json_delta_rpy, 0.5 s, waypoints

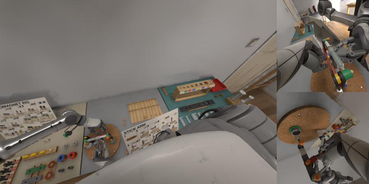R 324 147 158, 99 -16 0, 13 81 -57, 4, tips 17 39 135, 27 58 135, 7 60 135, -11 46 61. L 388 150 162, -30 5 -95, 16 99 -1, 10, tips 16 -37 134, 25 -63 135, 7 -64 135, -11 -65 131. Base. Head -24 52. Camera 122 -29 856, 56 -25 -79, -41 -91 0

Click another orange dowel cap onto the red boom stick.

{"right": {"position": {"x": 7.7, "y": -1.2, "z": 0.1}, "grip": 0.00, "thumb": {"thumb_x": -0.2, "thumb_y": 31.2, "thumb_z": -13.7}, "index": {"index_x": -3.7, "index_y": -13.1, "index_z": -6.0}, "middle": {"middle_x": -1.6, "middle_y": -14.6, "middle_z": -7.7}, "ring": {"ring_x": 0.0, "ring_y": 1.0, "ring_z": -1.0}}, "left": {"position": {"x": -6.2, "y": 1.5, "z": -0.5}, "rotation": {"roll": 0.1, "pitch": 0.1, "yaw": 0.0}, "thumb": {"thumb_x": 0.4, "thumb_y": 0.0, "thumb_z": 0.0}, "index": {"index_x": 0.8, "index_y": -1.7, "index_z": 0.1}, "middle": {"middle_x": 0.3, "middle_y": -0.1, "middle_z": -0.3}, "ring": {"ring_x": 0.0, "ring_y": -0.4, "ring_z": 0.0}}, "base": {"forward": 0.1, "left": -0.2, "turn_left": 0.0}}
